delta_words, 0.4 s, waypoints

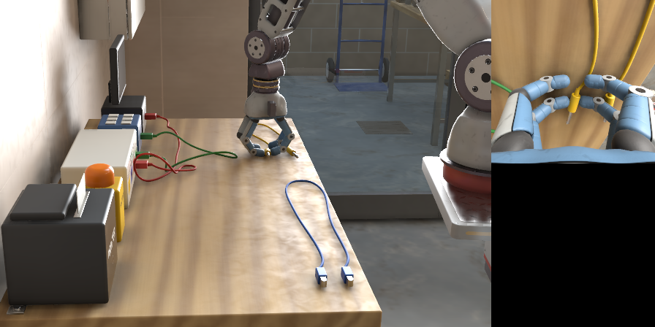R 51 538 1637, 0 100 1, 96 0 29, 19, tips 18 -12 131, 18 23 129, -18 15 131, -18 -14 131. Base. Camera 536, 0 32 95, 100 -1 0

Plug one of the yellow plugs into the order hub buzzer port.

R down 2 tipaway 0 close 4t500505500i500501502m500500499r500500499
